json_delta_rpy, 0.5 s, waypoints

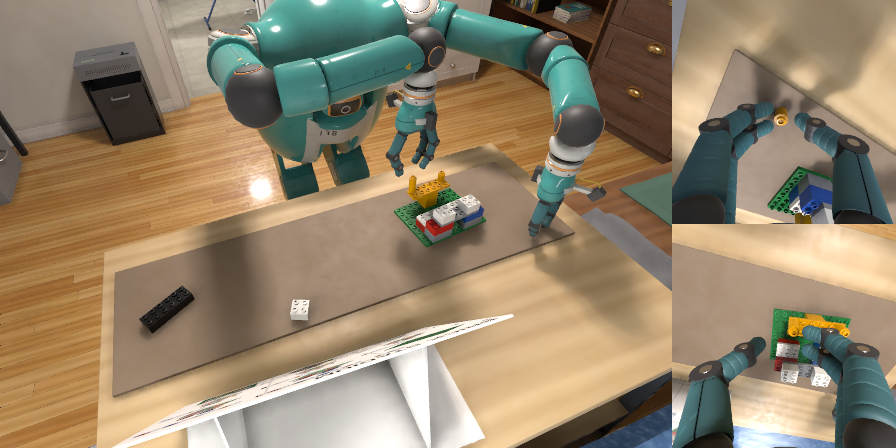R 419 25 918, 1 -4 -100, -22 97 -4, 40, tips 0 -29 145, 12 28 146, -12 28 146. L 606 232 813, 0 0 -100, 45 -89 0, 23, tips 0 20 145, 12 -20 146, -12 -19 147. Base. Camera 1004 -380 1436, -67 26 -70, 41 91 -5

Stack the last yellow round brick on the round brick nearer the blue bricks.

{"right": {"position": {"x": 8.5, "y": -120.0, "z": 10.9}, "rotation": {"roll": 0.7, "pitch": 0.4, "yaw": -16.6}, "thumb": {"thumb_x": 0.0, "thumb_y": -0.1, "thumb_z": 0.0}, "index": {"index_x": 0.0, "index_y": 0.1, "index_z": -0.1}, "middle": {"middle_x": 0.0, "middle_y": -0.2, "middle_z": -0.1}}, "left": {"position": {"x": 0.0, "y": -0.1, "z": -0.5}, "grip": 0.04, "thumb": {"thumb_x": 0.0, "thumb_y": -9.4, "thumb_z": 0.0}, "index": {"index_x": 0.0, "index_y": 7.9, "index_z": 0.0}, "middle": {"middle_x": 0.0, "middle_y": 9.7, "middle_z": -0.6}}, "base": {"forward": -0.1, "left": -0.1, "turn_left": 0.0}}
